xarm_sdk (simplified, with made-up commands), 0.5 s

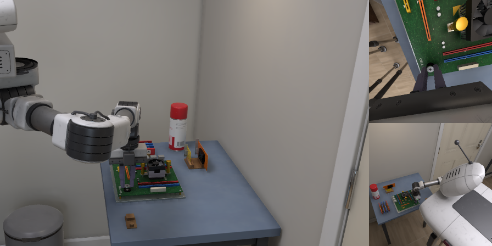R 539 -56 45, -1 -3 -100, 97 -24 0, 17. Base. Camera 99 -1207 725, 44 82 -36, 89 -46 6
arm.set_servo_cartesian([538.6, -55.9, 45.1, -179.9, 1.9, 76.0])
arm.set_gripper_position(128)
base.move(0.0, 0.0, 0.0)

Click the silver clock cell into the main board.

arm.set_servo_cartesian([538.9, -56.7, 37.8, -179.9, 2.1, 75.9])
arm.set_gripper_position(99)
